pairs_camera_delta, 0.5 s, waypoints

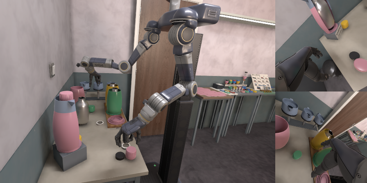R -379 -64 1298, -5 95 30, 35 -26 90, 96, tips 15 -12 123, 23 104 125, 6 107 125, -10 40 66, -21 39 60. L -41 240 692, -7 95 29, 98 1 20, 68, tips 15 -6 124, 24 -88 125, 6 -88 125, -10 -40 66, -21 -39 59. Base. Camera 635, 8 -95 -29

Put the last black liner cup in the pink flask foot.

R: position x=+0 y=+0 z=+0 thumb thumb_x=-1 thumb_y=+0 thumb_z=+0 index index_x=+0 index_y=+2 index_z=+0 middle middle_x=+0 middle_y=+0 middle_z=+1 ring ring_x=+0 ring_y=+0 ring_z=+0 little little_x=+0 little_y=+0 little_z=+0 | L: position x=-26 y=+43 z=+78 rotation rx=-2.4 ry=+31.9 rz=+9.7 grip=+1 thumb thumb_x=+0 thumb_y=+0 thumb_z=+0 index index_x=+0 index_y=+0 index_z=+0 middle middle_x=+0 middle_y=+0 middle_z=+0 ring ring_x=+0 ring_y=+0 ring_z=+0 little little_x=+0 little_y=+0 little_z=+0 | base forward=+0 left=+0 turn_left=+0.0
